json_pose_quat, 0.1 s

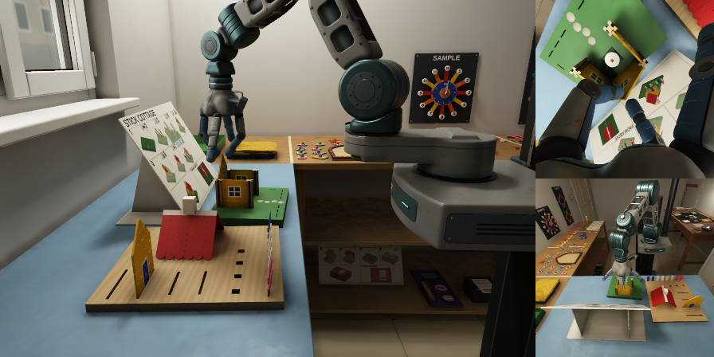R 574 -203 163, 3 -1 -100, 100 -4 3, 11, tips 0 -15 157, 117 0 143, 0 15 157, -118 0 144. Base. Camera 376 774 382, 8 -95 -29, -100 -8 -1
{"arm": {"position": [0.574, -0.203, 0.163], "rotation": [0.013, 0.722, 0.692, 0.006], "gripper": 0.011, "thumb": [0.000, -0.015, 0.157], "index": [0.117, 0.000, 0.143], "middle": [0.000, 0.015, 0.157], "ring": [-0.118, 0.000, 0.144]}, "base": [0.000, 0.000, 0.000]}

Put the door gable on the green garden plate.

{"arm": {"position": [0.577, -0.181, 0.183], "rotation": [0.014, 0.719, 0.695, 0.006], "gripper": 0.014, "thumb": [0.000, -0.017, 0.157], "index": [0.123, 0.000, 0.139], "middle": [0.000, 0.017, 0.157], "ring": [-0.123, 0.000, 0.139]}}
